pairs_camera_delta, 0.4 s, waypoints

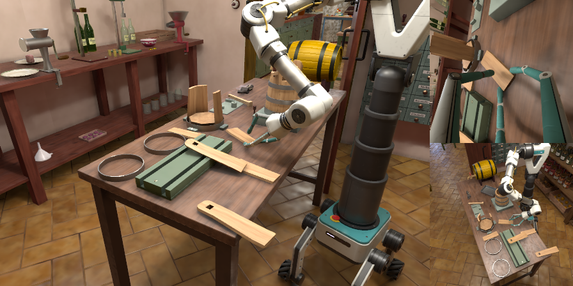R 137 -16 1132, -44 26 86, 27 95 -14, 47, tips 0 -26 198, 29 13 199, -29 13 199. Base. Camera 517, 0 -89 -45

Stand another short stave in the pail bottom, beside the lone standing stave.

position x=+0 y=+4 z=+2 grip=-21 thumb thumb_x=+0 thumb_y=+6 thumb_z=-2 index index_x=-15 index_y=-5 index_z=-4 middle middle_x=+16 middle_y=-6 middle_z=-4 | base forward=+0 left=+0 turn_left=+0.0
